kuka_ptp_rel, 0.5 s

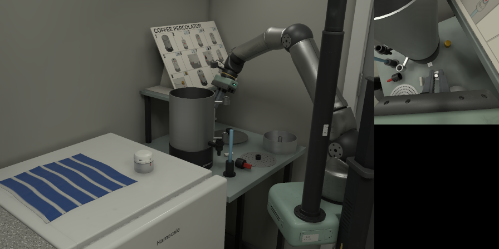R joints -27 32 -9 82 37 72 73, 537 308 202, -19 46 -87, 93 38 0, 9. Torso joints 397. Base. Camera -1017 660 686, 93 -14 -34, -15 -99 1

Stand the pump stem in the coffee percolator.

PTP_REL {A1 -0.66, A2 -2.85, A3 -0.20, A4 -2.54, A5 -0.81, A6 3.54, A7 3.94}
GRIP(0.0)
